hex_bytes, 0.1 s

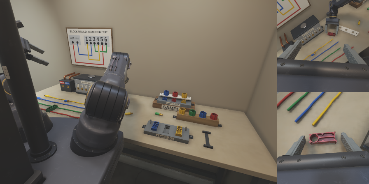R -264 465 955, -70 67 -23, -31 0 95, 92. L -479 124 747, 51 56 65, 55 37 -75, 110. Base. Camera 491, 1 38 92, 100 -2 0

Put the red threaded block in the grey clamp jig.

80080080080080080029B800800800800800800000800800800
